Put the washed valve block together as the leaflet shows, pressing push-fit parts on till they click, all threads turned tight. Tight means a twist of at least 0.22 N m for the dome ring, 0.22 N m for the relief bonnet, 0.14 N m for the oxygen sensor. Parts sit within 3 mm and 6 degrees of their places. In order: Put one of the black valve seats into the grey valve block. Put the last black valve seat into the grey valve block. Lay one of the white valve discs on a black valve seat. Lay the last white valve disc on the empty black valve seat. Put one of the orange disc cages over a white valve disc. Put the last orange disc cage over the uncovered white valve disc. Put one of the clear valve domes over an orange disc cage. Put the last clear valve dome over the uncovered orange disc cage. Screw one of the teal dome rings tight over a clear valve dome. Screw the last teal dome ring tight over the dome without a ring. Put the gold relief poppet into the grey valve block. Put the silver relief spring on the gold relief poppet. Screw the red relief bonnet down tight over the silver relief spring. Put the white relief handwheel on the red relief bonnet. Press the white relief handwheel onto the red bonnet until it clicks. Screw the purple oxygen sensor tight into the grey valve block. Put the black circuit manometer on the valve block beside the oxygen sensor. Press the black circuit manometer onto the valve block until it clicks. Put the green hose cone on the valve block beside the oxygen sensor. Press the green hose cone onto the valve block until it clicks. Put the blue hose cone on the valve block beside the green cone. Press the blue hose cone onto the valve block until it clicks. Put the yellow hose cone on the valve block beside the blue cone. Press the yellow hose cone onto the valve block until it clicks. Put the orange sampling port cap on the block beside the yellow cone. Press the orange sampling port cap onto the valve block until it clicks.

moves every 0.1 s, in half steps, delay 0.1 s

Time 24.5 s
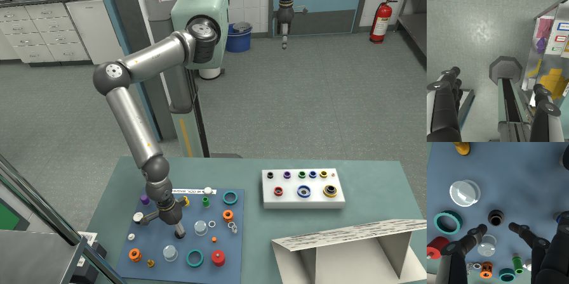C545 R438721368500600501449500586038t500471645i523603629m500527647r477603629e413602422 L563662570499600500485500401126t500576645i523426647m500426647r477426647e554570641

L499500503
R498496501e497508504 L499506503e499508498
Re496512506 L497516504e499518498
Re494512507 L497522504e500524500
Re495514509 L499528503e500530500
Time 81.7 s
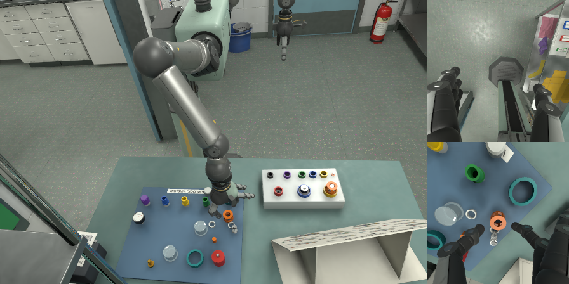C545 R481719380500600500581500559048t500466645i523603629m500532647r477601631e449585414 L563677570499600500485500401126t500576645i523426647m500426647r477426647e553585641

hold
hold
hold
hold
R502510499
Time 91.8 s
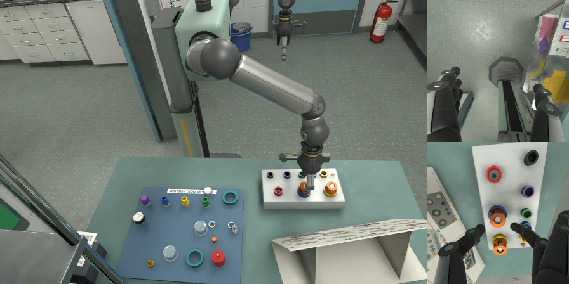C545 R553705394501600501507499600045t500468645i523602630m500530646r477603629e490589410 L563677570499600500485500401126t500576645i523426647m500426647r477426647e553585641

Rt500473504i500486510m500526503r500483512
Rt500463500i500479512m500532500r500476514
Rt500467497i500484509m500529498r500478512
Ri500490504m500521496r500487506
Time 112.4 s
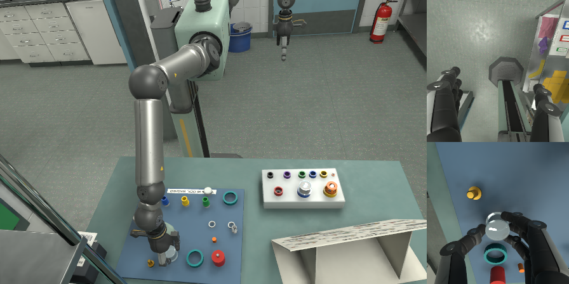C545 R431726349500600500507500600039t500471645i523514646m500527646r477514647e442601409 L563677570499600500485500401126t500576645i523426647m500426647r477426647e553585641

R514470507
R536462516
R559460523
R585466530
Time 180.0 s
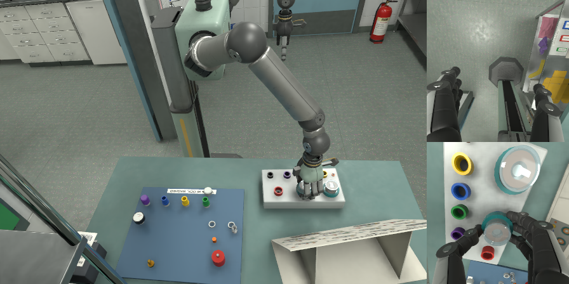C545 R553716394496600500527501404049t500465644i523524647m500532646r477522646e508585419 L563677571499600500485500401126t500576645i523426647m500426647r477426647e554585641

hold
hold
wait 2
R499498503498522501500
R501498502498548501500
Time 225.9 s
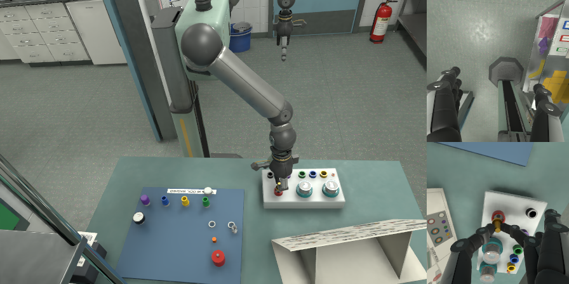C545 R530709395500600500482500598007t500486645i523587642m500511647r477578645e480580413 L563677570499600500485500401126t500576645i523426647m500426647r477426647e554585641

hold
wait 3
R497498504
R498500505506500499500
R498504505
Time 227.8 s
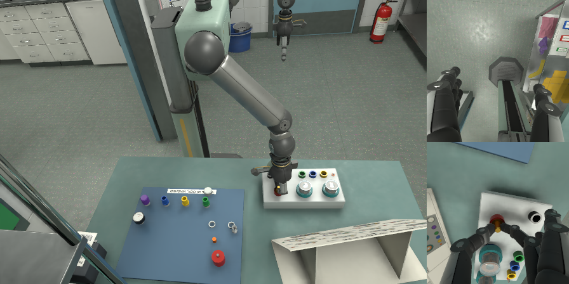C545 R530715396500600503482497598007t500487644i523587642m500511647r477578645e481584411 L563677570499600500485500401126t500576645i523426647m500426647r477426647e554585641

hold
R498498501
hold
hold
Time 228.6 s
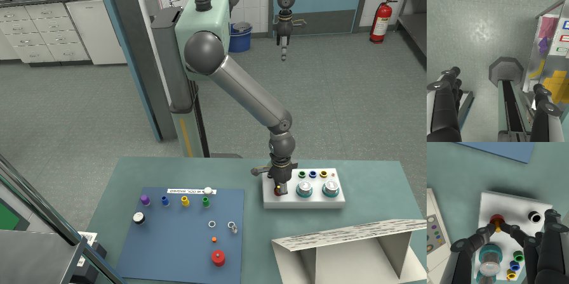C545 R530715396500600504482497598007t500487645i523587642m500511647r477578645e481585411 L563677570499600500485500401126t500576645i523426647m500426647r477426647e554585641

hold
Rm500500499
Rt500498500m500501500
Rt500495500i500502499m500504499r500503499
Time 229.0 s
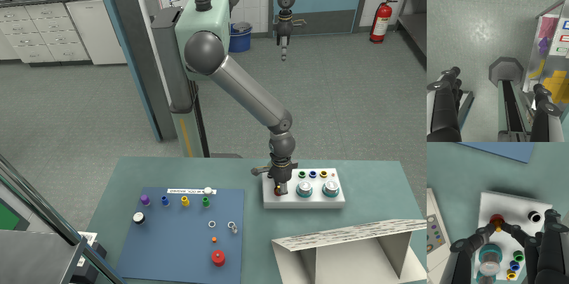C545 R530715396500600504482497598010t500486645i523587642m500513647r477578645e481585411 L563677570499600500485500401126t500576645i523426647m500426647r477426647e554585641

Rt500492500i500508495m500506499r500511495
Rt500494500i500511492m500505499r500514492
Rt500498500m500502500r500514492
R497492504t500498500i500505496m500502500r500513491
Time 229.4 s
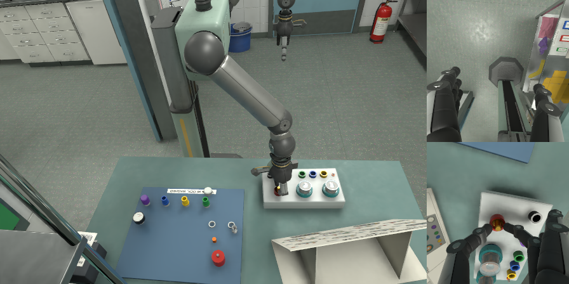C545 R530715396500600504482497598021t500480645i523592638m500518646r477587641e481585411 L563677570499600500485500401126t500576645i523426647m500426647r477426647e554585641

R496476502t500495500i500504496m500505500r500510493
R489464496500506500500i500504497r500507494
R466466481498522501500i500507494
R440474462498542501500
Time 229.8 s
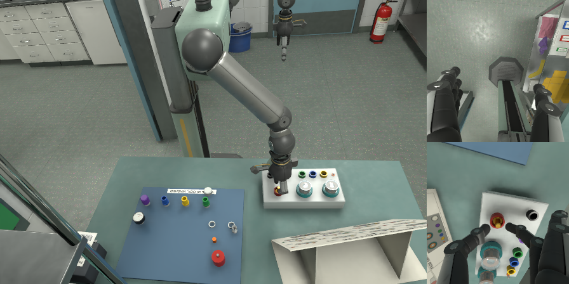C545 R529711395501600504483496599028t500476645i523596635m500522646r477601631e479582412 L563677570499600500485500401126t500576645i523426647m500426647r477426647e554585641

R414488446498566501500i500504496
R400502434498580501500r500502498e440504500
R394518431499586503500e447512496
R400526434499582503500i500501499
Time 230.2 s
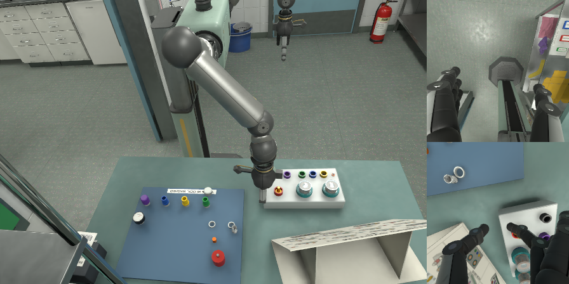C545 R513709384501600502528498596031t500475645i523602630m500524646r477598633e466580413 L563677570499600500485500401126t500576645i523426647m500426647r477426647e554585641

R409530439499576503500r500505495
R420528447499566503500
R436528459499548503500
R457524474498530501500
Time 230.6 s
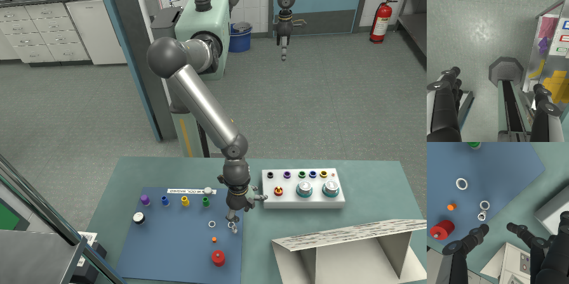C545 R492715371501600501575499566031t500475645i523603629m500524646r477598633e457586411 L563677570499600500485500401126t500576645i523426647m500426647r477426647e554585641

R477522489498514501500
R492516497
R498508501
hold
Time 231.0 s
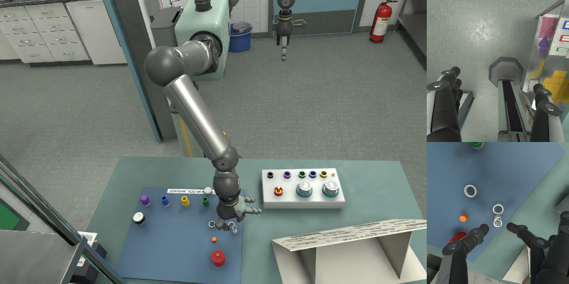C545 R486720367500600500584500554031t500475645i523603629m500524646r477598633e456590409 L563677570499600500485500401126t500576645i523426647m500426647r477426647e554585641

hold
hold
hold
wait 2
R500512500
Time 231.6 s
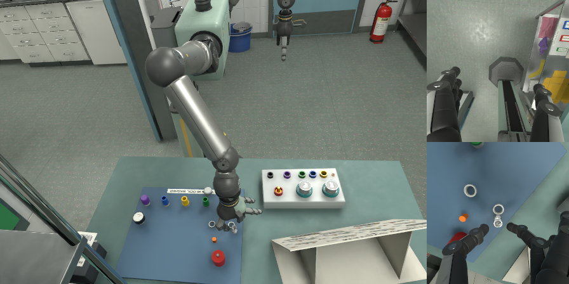C545 R486720367500600500584500555031t500475645i523603629m500524646r477598633e456590409 L563677570499600500485500401126t500576645i523426647m500426647r477426647e554585641

R499524498
R500526500
R500520500
R499510503
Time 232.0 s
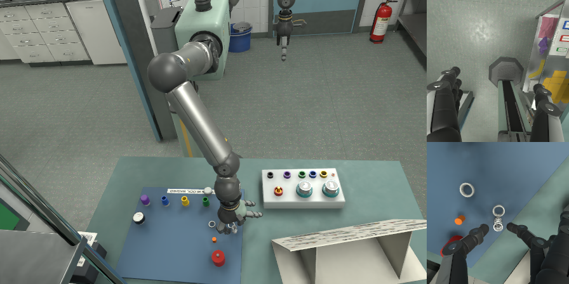C545 R487725366500600500584500555031t500475645i523603629m500524646r477598633e457593407 L563677570499600500485500401126t500576645i523426647m500426647r477426647e554585641

R497502504
hold
Rt500501500m500499500
Rt500505500m500496500
hold
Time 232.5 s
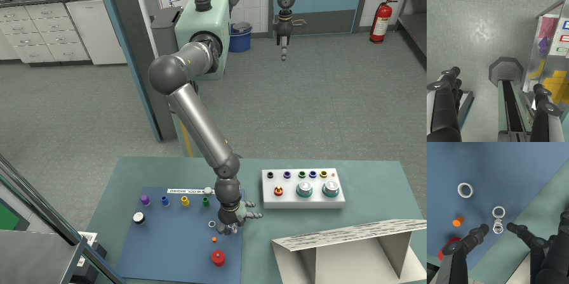C545 R487726366500600500584500555031t500475645i523603629m500524646r477598633e457595407 L563677571499600500485500401126t500576645i523426647m500426647r477426647e554585641

Rt500505500m500496500
Rt500505500m500496500
Rt500505500m500496500
Rt500504500m500496500
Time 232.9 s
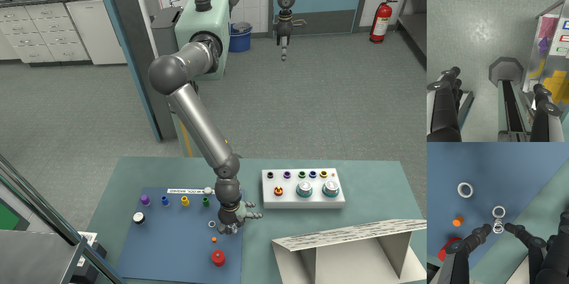C545 R487726366500600500584500555022t500479645i523603629m500519646r477598633e457595407 L563677570499600500485500401126t500576645i523426647m500426647r477426647e554585641

Rt500504500m500496500
Rt500501499m500498499
Rt500502499i500496503m500495498r500502498
Ri500495504r500501499
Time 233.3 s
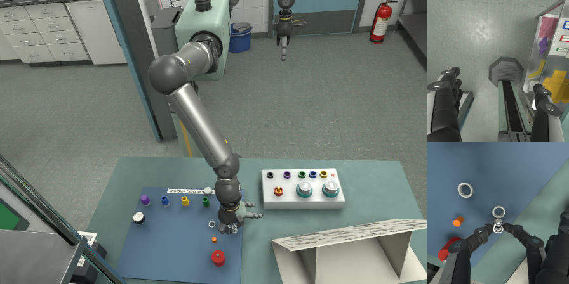C545 R487726366500600500584500555016t500483645i523603629m500517647r477598633e457595407 L563677570499600500485500401126t500576645i523426647m500426647r477426647e554585641

Rt500504499i500495504r500499500
Ri500496503
Ri500496503r500501499
Ri500496503m500495499
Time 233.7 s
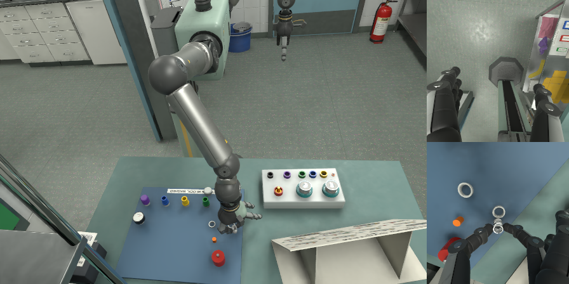C545 R487726366500600500584500555015t500483645i523597633m500516646r477594637e457595407 L563677570499600500485500401126t500576645i523426647m500426647r477426647e554585641

R499496503
R502482504i500497502
R509464509500498500500i500497502
R526452523500484500500
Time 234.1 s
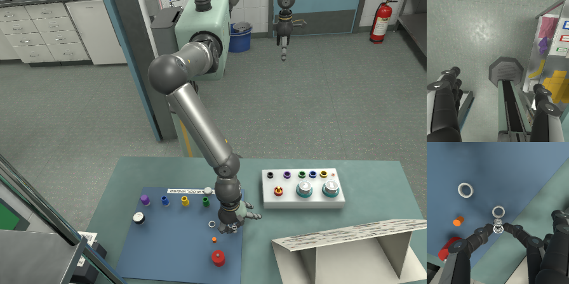C545 R487725366500600500584500555015t500484645i523594636m500516647r477593637e457594407 L563677570499600500485500401126t500576645i523426647m500426647r477426647e554585641

R547446538498470501500
R567444552500456500500
R583444562500444500500e535460517
R594452568500438500500
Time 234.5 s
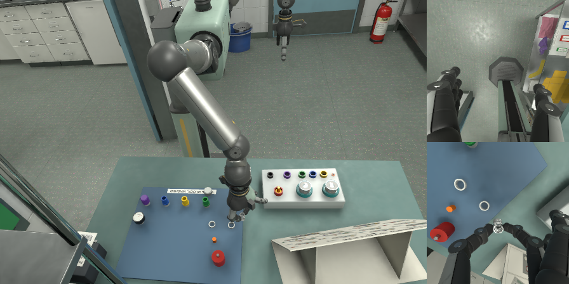C545 R497714373500600500571500571015t500483645i523592637m500516647r477593637e459586411 L563677570499600500485500401126t500576645i523426647m500426647r477426647e554585641

R599460573500434500500
R593468571500438500500
R580474562500446500500
R565484549502458499500
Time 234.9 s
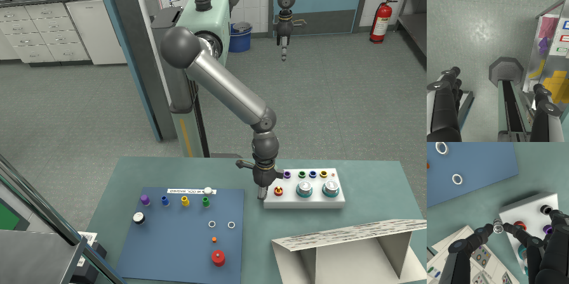C545 R516706386499600500535500593015t500484645i523592637m500516647r477593637e468580413 L563677570499600500485500401126t500576645i523426647m500426647r477426647e554585641

R548494537501470497500e539498503
R528506522e529502500
R510512511500496500500e517510494
R502508504
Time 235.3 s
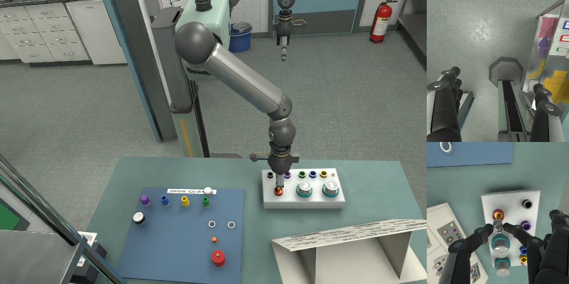C545 R530705396500600500508500600015t500484645i523592637m500516647r477593637e476579414 L563677570499600500485500401126t500576645i523426647m500426647r477426647e554585641

R498502501
hold
hold
hold
hold
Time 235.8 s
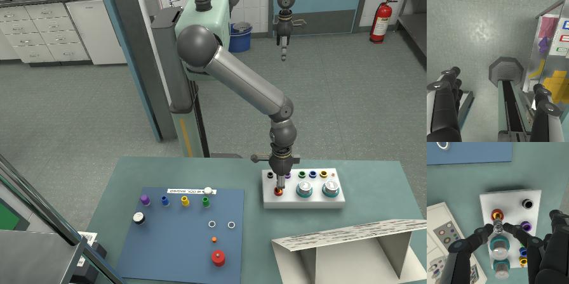C545 R530706396500600500507500600015t500484645i523592637m500516647r477593637e477580413 L563677570499600500485500401126t500576645i523426647m500426647r477426647e554585641

hold
R496500502
R498502501504500503500
R498504501
R498506501503500501500
R498508501
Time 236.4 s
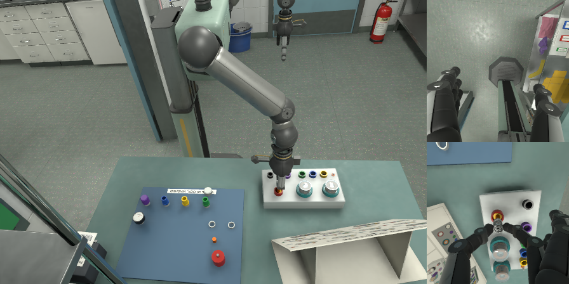C545 R530707396498600502507498600015t500484645i523592637m500516647r477593637e478581413 L563677570499600500485500401126t500576645i523426647m500426647r477426647e554585641

R498508501
R499508503
R499506503
R499508503
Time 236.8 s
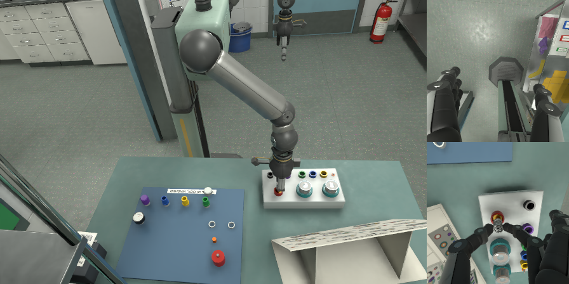C545 R530709396498600503507498600015t500484645i523592637m500516647r477593637e479583411 L563677570499600500485500401126t500576645i523426647m500426647r477426647e554585641

R499508503
R497508504
R496508502
R496508502
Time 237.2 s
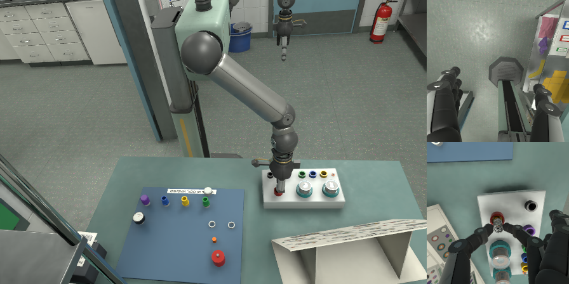C545 R530712396498600502507498600015t500484645i523592637m500516647r477593637e479585411 L563677570499600500485500401126t500576645i523426647m500426647r477426647e554585641

R499508503
R499506503
R499506503
R499506503
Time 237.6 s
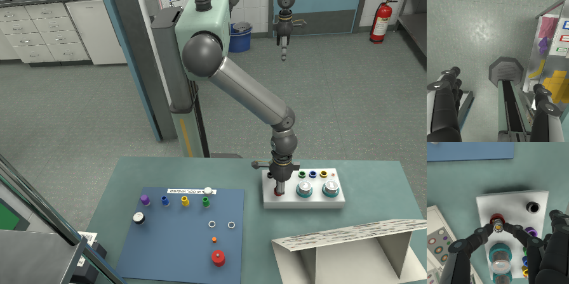C545 R530714396498600502507498600015t500484645i523592637m500516647r477593637e480586410 L563677570499600500485500401126t500576645i523426647m500426647r477426647e554585641

hold
hold
hold
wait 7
R498494501
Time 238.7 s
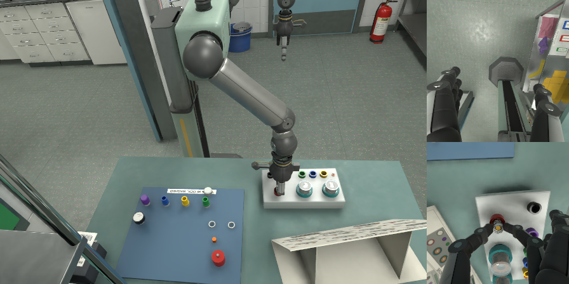C545 R530715396498600502507498600015t500484645i523592637m500516647r477593637e480587409 L563677570499600500485500401126t500576645i523426647m500426647r477426647e554585641

R497490499
R498496501
R498502501
hold
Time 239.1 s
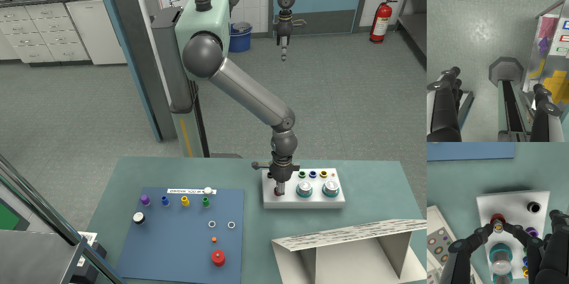C545 R530714396498600502507498600015t500484645i523592637m500516647r477593637e480586410 L563677570499600500485500401126t500576645i523426647m500426647r477426647e554585641

hold
R497498504
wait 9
Rt500501500m500497499r500502499
Rt500501500m500499500r500501500
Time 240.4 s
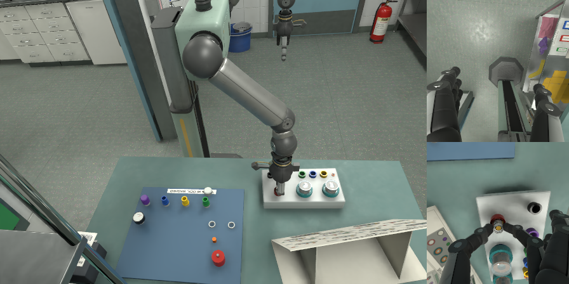C545 R530715396498600502507498600015t500484645i523592637m500516647r477593637e480587409 L563677570499600500485500401126t500576645i523426647m500426647r477426647e554585641

Rt500499500m500501500
hold
Rt500499500m500501500
Rt500498500m500501500
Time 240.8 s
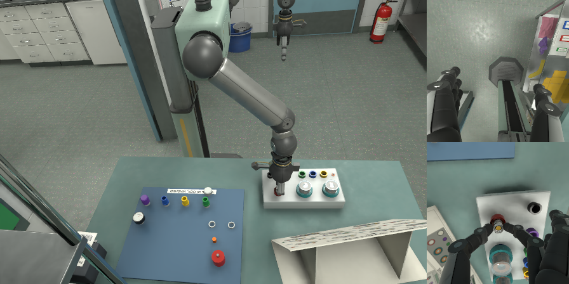C545 R530715396498600502507498600017t500483645i523592637m500517647r477592638e480587409 L563677570499600500485500401126t500576645i523426647m500426647r477426647e554585641

Rt500495500m500504500
Ri500502499r500503498
Rt500496500i500506496r500506495
Ri500508495r500508493
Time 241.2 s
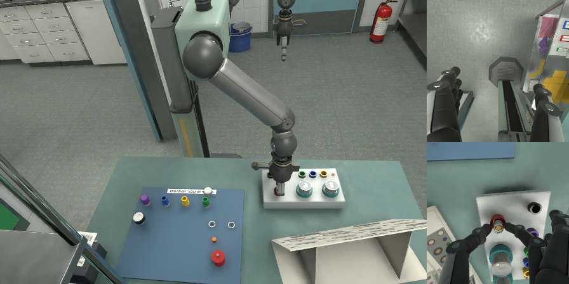C545 R530715396498600502507498600024t500479645i523592637m500520647r477592638e480587409 L563677570499600500485500401126t500576645i523426647m500426647r477426647e554585641

Ri500507494
Ri500505496r500506495
Ri500503497
Ri500502498
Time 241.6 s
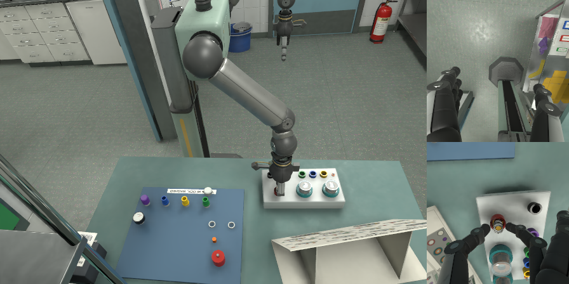C545 R530715396498600502507498600027t500477645i523599632m500521647r477599632e480587409 L563677570499600500485500401126t500576645i523426647m500426647r477426647e554585641

Ri500501499
hold
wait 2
R498482501
R498464501
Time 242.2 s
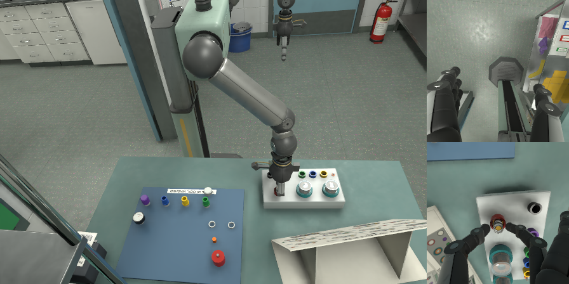C545 R530715396498600502507498600027t500477645i523602629m500521647r477603629e480587409 L563677570499600500485500401126t500576645i523426647m500426647r477426647e554585641

R497458504
R495462504
R496478502
R498492501
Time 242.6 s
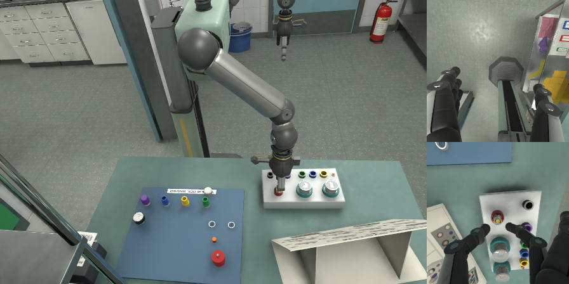C545 R530707396498600502507498600027t500477645i523602629m500521647r477602629e477582412 L563677571499600500485500401126t500576645i523426647m500426647r477426647e554585641

hold
hold
Rt500499500m500501500
R499496503t500492502i500496503m500508502r500496503
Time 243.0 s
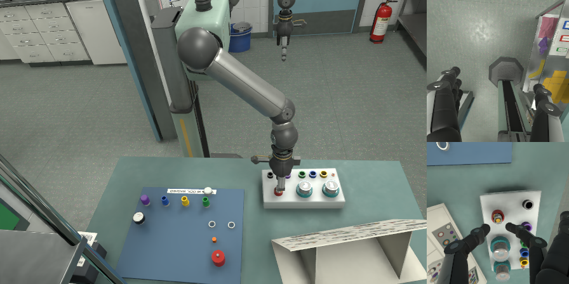C545 R530707395498600503507498600027t500477645i523602629m500521647r477602629e477582412 L563677570499600500485500401126t500576645i523426647m500426647r477426647e554585641

Rt500475505i500487509m500524504r500487509
Rt500462504i500478515m500536503r500478514
Rt500458499i500477514m500543498r500477513
Rt500470496i500483509
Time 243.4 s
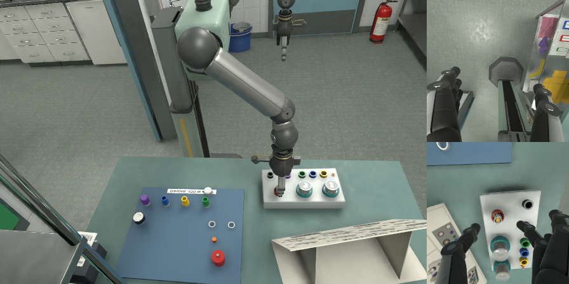C545 R530706395498600502507498600082t500451650i523587640m500550651r477587640e477582412 L563677570499600500485500401126t500576645i523426647m500426647r477426647e554585641

Rt500480494
Rm500506498
Rt500494498
R496498502t500502499i500497500m500500499r500497500
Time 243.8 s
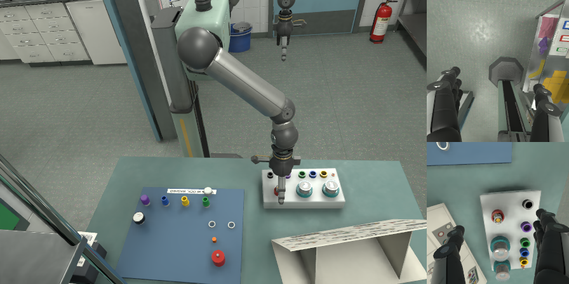C545 R530706395498600502507498600126t500427646i523575646m500573647r477575646e477582412 L563677570499600500485500401126t500576645i523426647m500426647r477426647e554585641

R488496493500494500500t500509499i500494500m500496499r500494500
R475494481500484500500t500511499i500491500m500492499r500491500
R459490464500466500500t500510499i500490500m500490499r500490500e495480513
R445488453499450498500t500508500i500490500m500490500r500490500
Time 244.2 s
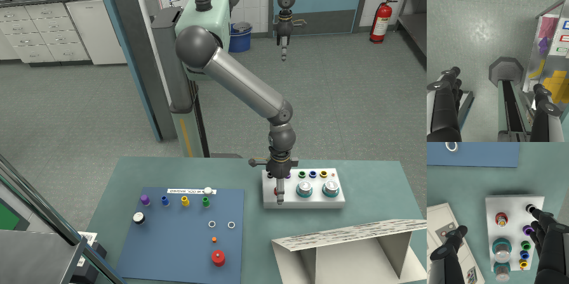C545 R527706392498600502498498600113t500435645i523566647m500567647r477567646e476581413 L563677570499600500485500401126t500576645i523426647m500426647r477426647e554585641

R430486440499434498500t500506500i500490500m500490500r500490500
R420486430499420498500t500505500i500490500m500490500r500489500
R414486421499412498500t500505500i500489500m500489500r500489500
R409492419498410496500t500506500i500489500m500489500r500489500e504488509
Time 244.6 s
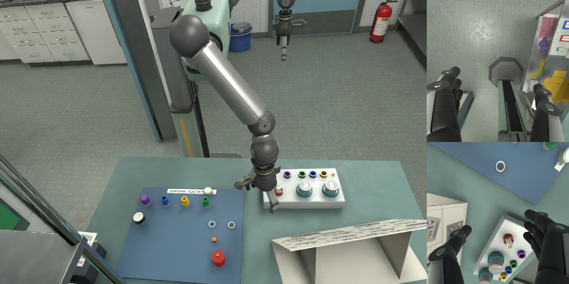C545 R511703378498600501448498585094t500442645i523554647m500554647r477554646e473576416 L563677570499600500485500401126t500576645i523426647m500426647r477426647e554585641

R409500419498410496500t500507500i500488500m500488500r500489500
R408510418499408498500t500508500i500488500m500488500r500488500
R414524421499412498500t500509500i500490500m500490500r500490500
R415534423498416496500t500509500i500495500m500495500r500495500
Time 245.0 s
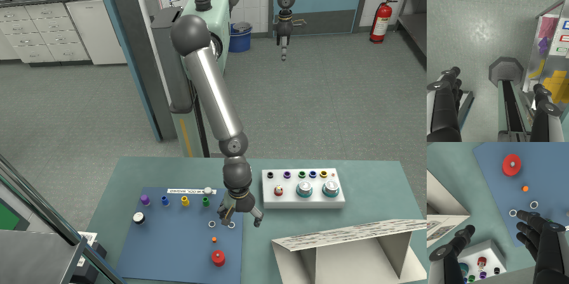C545 R492704360499600500406499534073t500450645i523540647m500540647r477540646e474576416 L563677570499600500485500401126t500576645i523426647m500426647r477426647e554585641

R423536430498424496500t500509500i500497500m500496500r500496500
R432530441499434498500t500509500m500498500r500498500
R449526458500454500500t500500499i500497500m500497500r500497500
R464524471500474500500t500501500i500497500m500497500r500497500
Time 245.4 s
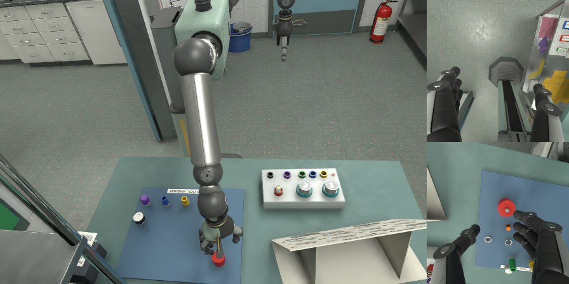C545 R476711345500600500402500482059t500459645i523536647m500536647r477536647e474586409 L563677570499600500485500401126t500576645i523426647m500426647r477426647e554585641

R480522485t500502500i500499500m500499500r500499500
R491518495497498499500t500501500
Rt500504500i500499500m500499500r500499500
R498500501t500501500i500501500m500501500r500501500
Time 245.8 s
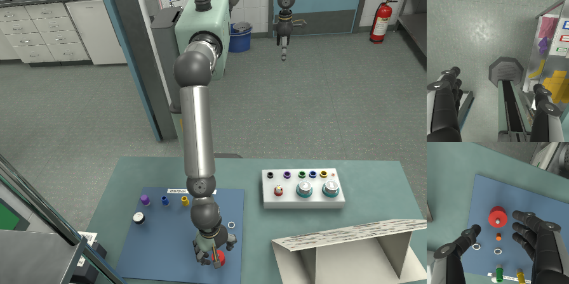C545 R472716342500600500403500474057t500460645i523534647m500534647r477534647e473593406 L563677570499600500485500401126t500576645i523426647m500426647r477426647e554585641

R499498503
Rt500503500
hold
hold
Rt500501500
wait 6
R498510501
